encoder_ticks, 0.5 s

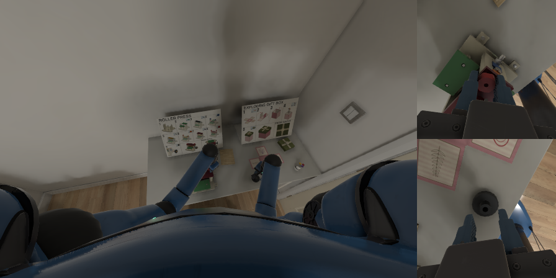R joints 25 -9 100 0 -91 26, 349 -340 74, 0 0 -100, -78 -63 0, 38. L joints -38 7 92 0 -99 -14, 398 -31 130, 0 0 -100, -79 -61 0, 27. Torso joints 829. Base. Camera 99 -5 941, 53 -3 -85, -6 -100 0
2329,1943,3187,2048,1014,2349,38,1618,2132,3093,2048,918,1884,27,829,0,0,2048

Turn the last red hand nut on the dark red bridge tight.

2329,1943,3187,2048,1014,2350,38,1619,2134,3091,2048,918,1163,0,830,0,0,2048
